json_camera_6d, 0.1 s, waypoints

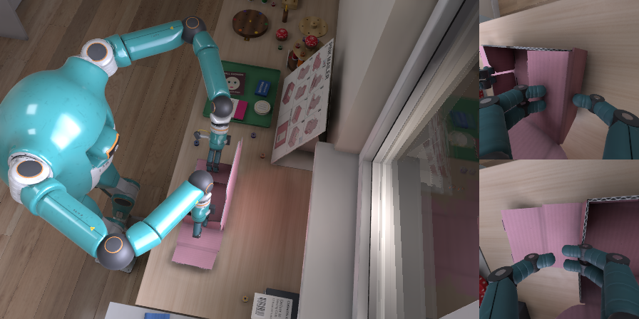R -128 225 1437, -7 68 73, 18 -71 68, 9, tips 0 -14 129, 12 12 131, -12 13 131. L -88 28 1549, -13 85 51, 14 -49 86, 36, tips 0 28 130, 12 -25 130, -12 -25 130. Base. Camera 2234, 3 -51 -86
{"right": {"position": [-0.128, 0.225, 1.437], "rotation": [-0.981, -0.179, 0.073, 0.181, -0.713, 0.678], "gripper": 0.009, "thumb": [0.000, -0.014, 0.129], "index": [0.012, 0.012, 0.131], "middle": [-0.012, 0.013, 0.131]}, "left": {"position": [-0.088, 0.028, 1.549], "rotation": [-0.981, -0.187, 0.057, 0.144, -0.490, 0.860], "gripper": 0.036, "thumb": [0.000, 0.028, 0.130], "index": [0.012, -0.025, 0.130], "middle": [-0.012, -0.025, 0.130]}, "base": [0.000, 0.000, 0.000]}

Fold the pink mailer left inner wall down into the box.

{"right": {"position": [-0.128, 0.232, 1.443], "rotation": [-0.981, -0.178, 0.077, 0.181, -0.699, 0.692], "gripper": 0.015, "thumb": [0.000, -0.013, 0.129], "index": [0.012, 0.015, 0.133], "middle": [-0.012, 0.020, 0.135]}, "left": {"position": [-0.088, 0.039, 1.570], "rotation": [-0.980, -0.191, 0.061, 0.185, -0.743, 0.644], "gripper": 0.035, "thumb": [0.000, 0.027, 0.130], "index": [0.012, -0.025, 0.131], "middle": [-0.012, -0.025, 0.131]}, "base": [0.000, 0.000, 0.000]}
